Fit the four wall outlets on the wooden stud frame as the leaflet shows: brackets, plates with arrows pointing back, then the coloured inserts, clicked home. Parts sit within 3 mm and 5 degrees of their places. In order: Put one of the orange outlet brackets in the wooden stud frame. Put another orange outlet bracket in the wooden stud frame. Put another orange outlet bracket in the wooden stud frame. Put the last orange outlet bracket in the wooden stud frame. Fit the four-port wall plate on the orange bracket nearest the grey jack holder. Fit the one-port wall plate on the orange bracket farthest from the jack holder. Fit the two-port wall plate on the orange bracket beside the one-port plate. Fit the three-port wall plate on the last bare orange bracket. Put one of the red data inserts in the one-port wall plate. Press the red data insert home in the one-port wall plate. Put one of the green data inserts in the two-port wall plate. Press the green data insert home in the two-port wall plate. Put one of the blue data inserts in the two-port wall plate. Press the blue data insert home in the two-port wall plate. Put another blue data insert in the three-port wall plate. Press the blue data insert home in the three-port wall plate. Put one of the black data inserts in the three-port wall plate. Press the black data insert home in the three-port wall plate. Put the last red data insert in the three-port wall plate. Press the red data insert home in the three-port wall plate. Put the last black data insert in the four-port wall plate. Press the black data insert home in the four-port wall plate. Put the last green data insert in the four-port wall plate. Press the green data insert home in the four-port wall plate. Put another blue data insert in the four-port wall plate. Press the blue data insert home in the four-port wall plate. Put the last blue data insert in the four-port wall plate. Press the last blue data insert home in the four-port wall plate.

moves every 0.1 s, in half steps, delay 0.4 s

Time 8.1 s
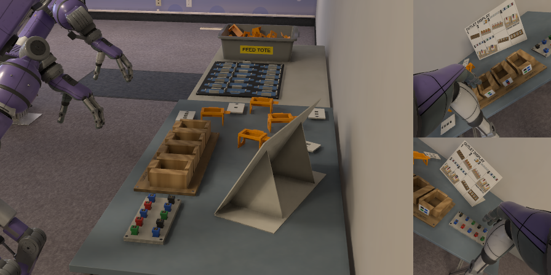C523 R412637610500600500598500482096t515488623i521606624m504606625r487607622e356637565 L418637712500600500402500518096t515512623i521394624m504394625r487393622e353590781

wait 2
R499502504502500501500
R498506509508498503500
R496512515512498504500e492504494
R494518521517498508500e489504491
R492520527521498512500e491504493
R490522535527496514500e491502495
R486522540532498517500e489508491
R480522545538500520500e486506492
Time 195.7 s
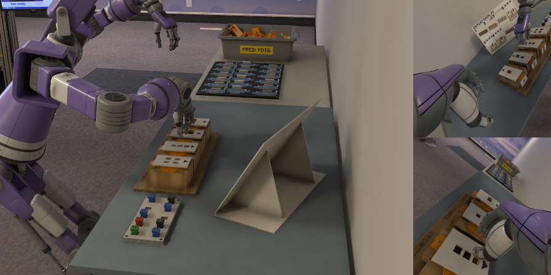C523 R478680686501600503517497598027t515526624i523568625m506568625r490540566e435628599 L459630797500600500419500559048t515485625i524422625m506421625r490460567e378616828

R466508384502500501500e412480459
R467508383503500500500e416476467
R467506383
R469506387503498500500
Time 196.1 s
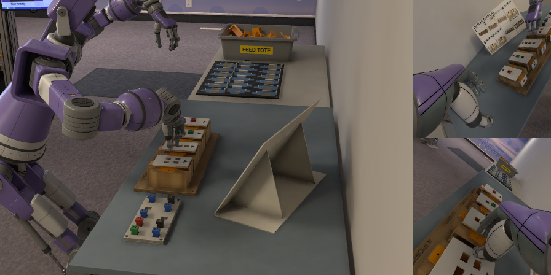C523 R471681662502600506517494598027t515526624i523568625m506568625r490540566e416626585 L459630797500600500419500559048t515485625i524422625m506421625r490460567e378616828

R470512390504498501500
R470516395
R478534427
R490548464
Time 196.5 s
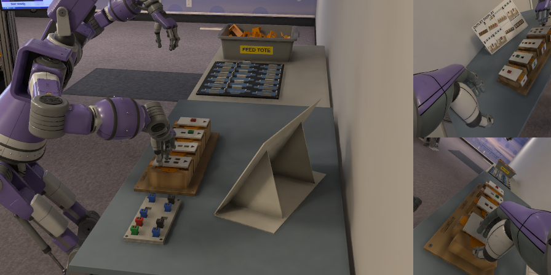C523 R464682639502600508517492598027t515526624i523568625m506568625r490540566e398622578 L459630797500600500419500559048t515485625i524422625m506421625r490460567e378617828

R497540488
hold
hold
hold
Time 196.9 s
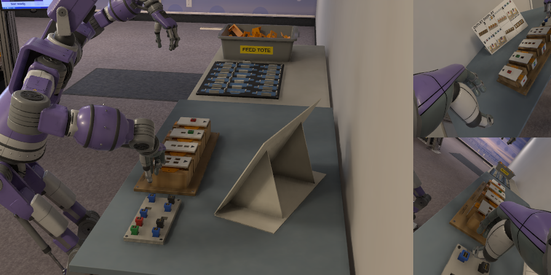C523 R458686619502599511517489598027t515526624i523568625m506568625r490540566e388619576 L459630797500600500419500559048t515485625i524422625m506421625r490460567e378617828

R502518501500502500500
R503536502
R503544502500502500500
R503538502500502500500t500502500i500499500m500498500
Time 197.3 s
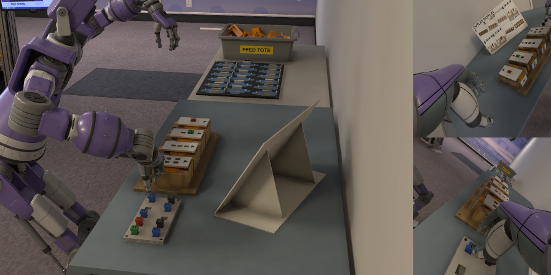C523 R458691617502599510517490598027t515526624i523568625m506568625r490540566e389619576 L459630797500600500419500559048t515485625i524422625m506421625r490460567e378617828

R500528503t500503500i501500500m500499500
R499518502t500507499i500498500m500497499r500500498
Rt499500500i500501500m501500500r500500501
R500502500t500503499i500498500m500498500r500500499
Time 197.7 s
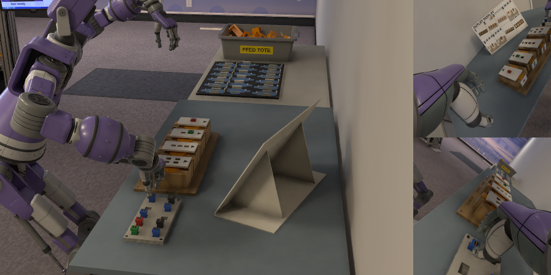C523 R458696618502599510518489598027t515526624i523568625m506568625r490540566e391621576 L459630797500600500419500559048t515485625i524422625m506421625r490460567e378617828

Rt500497501m500500501r500500501
Rt500503500i500496500m500496500
Ri500496500m500495500
Rt500504500i500496500m500495500
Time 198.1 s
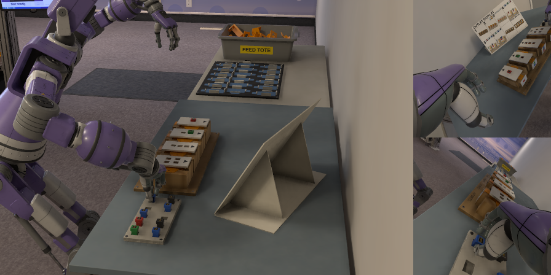C523 R458701618502599510518489598021t515530624i524567625m506565625r490540565e393622576 L459630797500600500419500559048t515485625i524422625m506421625r490460567e378617828

Rt500504500i500496500m500495500
R500494500t500499500i500496500m500500499
R500486500t500502499i499500500m500498499
R500472500t501508497i499499499m500497498r500500499
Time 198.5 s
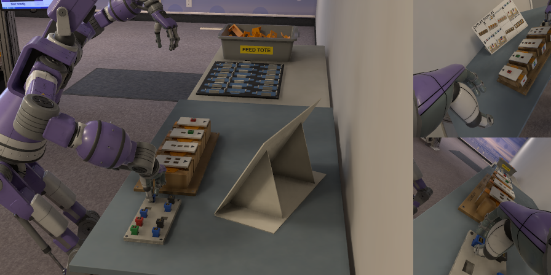C523 R458701618502599510518490598017t515531624i524564625m506562625r490540566e393622576 L459630797500600500419500559048t515485625i524422625m506421625r490460567e378617828

R500454500t501513497i499498499m500495499r500500497
R500456500i500495498m499495498
R500476500m499494498r500500497
Rr500500497
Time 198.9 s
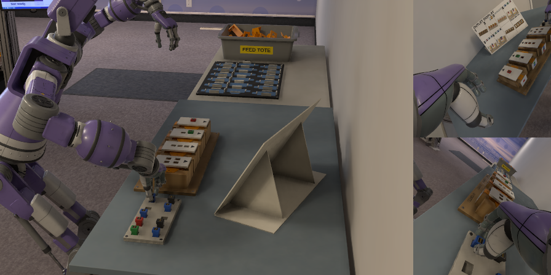C523 R458699618502599510518490598015t515530624i524561625m506561625r490540566e392622576 L459630797500600500419500559048t515485625i524422625m506421625r490460567e378617828

Rt501510497
Ri499496499r500500497
R500482500
R500448503r500501497
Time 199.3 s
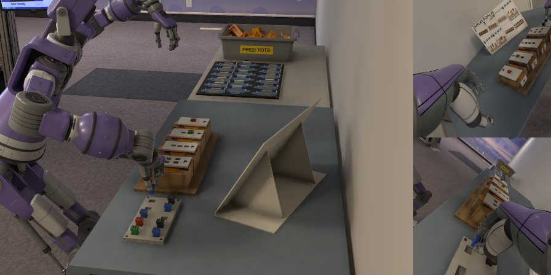C523 R458692618502599510518490598013t515533624i524561625m506560625r490540563e390620576 L459630797500600500419500559048t515485625i524422625m506421625r490460567e378617828

R504428518502500501500
R511430544503500502500
R518450575505500504500r500501498
R525472598508500506500
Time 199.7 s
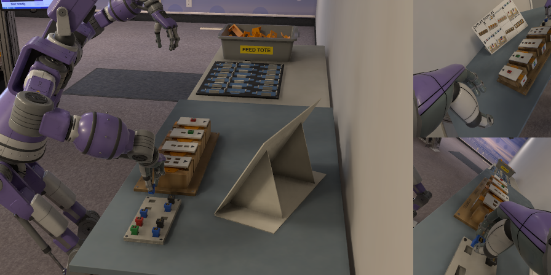C523 R458691618502599510518490598013t515533624i524562625m506560625r490540559e389619576 L459630797500600500419500559048t515485625i524422625m506421625r490460567e378617828

R526490612511498506500
R527496615511498506500
R527496615509500505500e572520521
R526494612509500505500e577514528
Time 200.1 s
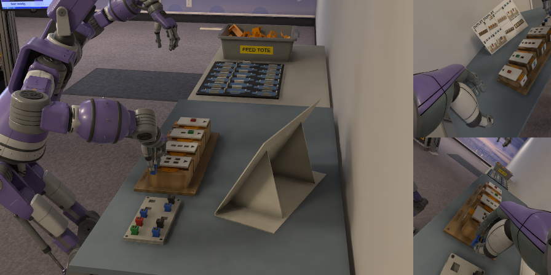C523 R460678626501599512519488598013t515533624i524562625m506560625r490542557e390618576 L459630797500600500419500559048t515485625i524422625m506421625r490460567e378617828

R528494616509500505500e577520532
R527496615509500505500e579520539
R526496612509500505500e578520546
R527496615509500505500e577518550
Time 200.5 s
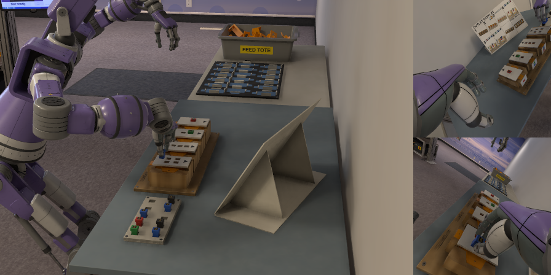C523 R465676649496598518519483597013t515533624i524562625m506560625r490542556e404624579 L459630797500600500419500559048t515485625i524422625m506421625r490460567e378617828

R527496615511500506500
R526498612509500505500
R527496615509500505500t500510497r500501500
R527496615509500505500e569512580
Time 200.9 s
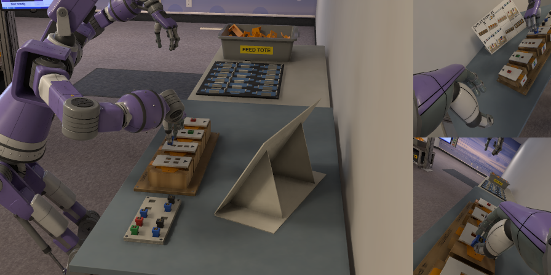C523 R471675673492597524519478596013t515533624i524562625m506560625r490542556e420627587 L459630797500600500419500559048t515485625i524422625m506421625r490460567e379617828

R523510600509500505500
R516534564
R508542532502502501500
R503524510
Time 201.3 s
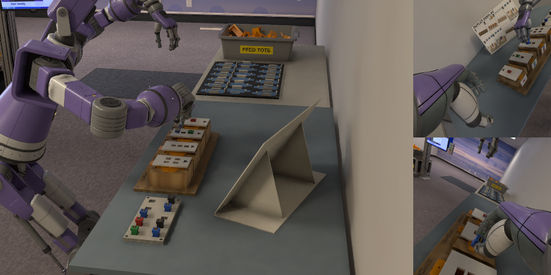C523 R476674696488595530519473594013t515533624i524562625m506560625r490542556e436631600 L459630797500600500419500559048t515485625i524422625m506421625r490460567e379617828

R502506501
R500502500501500498500
hold
hold
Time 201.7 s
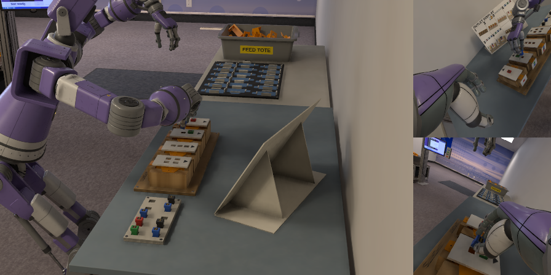C523 R479679712485593533520470593013t515533624i524562625m506560625r490543556e443636612 L459630797500600500419500559048t515485625i524422625m506421625r490460567e378617828

R498504499501490498500
R497510500502482494500
R497512500501484496500
R500510500
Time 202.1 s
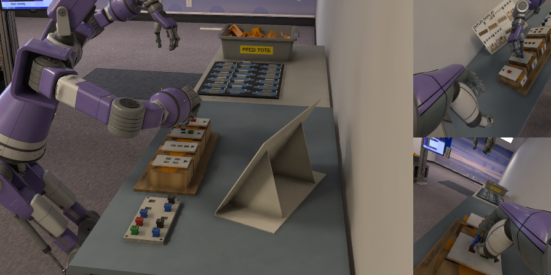C523 R480680712485593534520469593013t515533624i524562625m506560625r490543556e443636612 L459630797500600500419500559048t515485625i524422625m506421625r490460567e378616828

R502506497
R504502495
R504500495
R501502498498500499500
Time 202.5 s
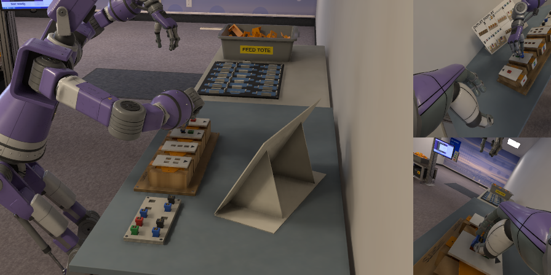C523 R479682712485593533512468594013t515533624i524562625m506560625r490543556e444639614 L459630797500600500419500559048t515485625i524422625m506421625r490460567e378616828

R498504503491500493500
R495504506481500485500
R493504509475500483500e518454509
R491506511475500483500t499510497e520452513
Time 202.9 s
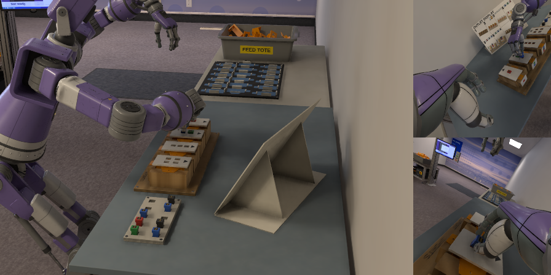C523 R480682711485593533511468594013t515533624i524562625m506560625r490543556e444639614 L459630797500600500419500559048t515485625i524422625m506421625r490460567e378616828

R493508509477500484500
R494510508483500486500
R496508505489500491500
hold
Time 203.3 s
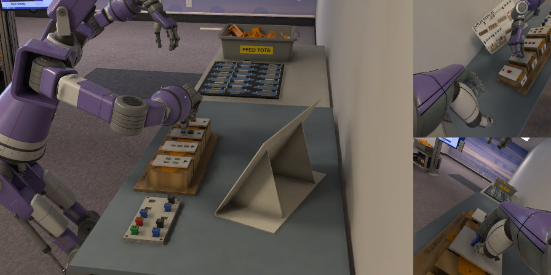C523 R479683712492597523509478597013t515533624i524562625m506560625r490543556e446634615 L459630797500600500419500559048t515485625i524422625m506421625r490460567e378617828

hold
Rt500508497i500497499m500496498
Rt500503500i500499500m500499500
Rt500499500i500501500m500501500
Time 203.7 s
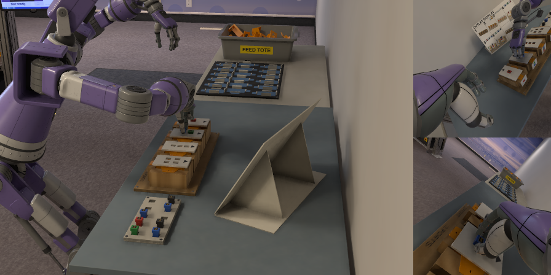C523 R478685713501599510508490599013t514533624i524561625m506560625r490543556e448628617 L459630797500600500419500559048t515485625i524422625m506421625r490460567e379617828

Rt500499500i500501500m500501500
Rt500498500i500502500m500502500
Rt500498500i500503500m500503500
Rt500495500i500505500m500506500r500499502
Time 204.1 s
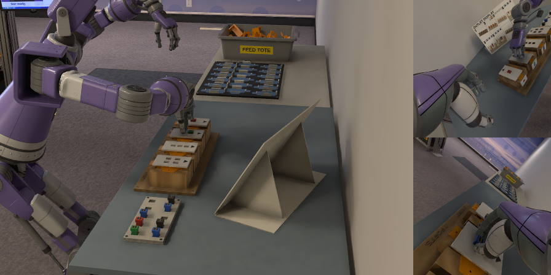C523 R478685713501600510508490599013t514533624i524562625m506561625r490543556e449628618 L459630797500600500419500559048t515485625i524422625m506421625r490460567e379617828

Rr500499505
Ri500502500r500497506
Rt501499500r500498506
R500498500497502500500r500499505
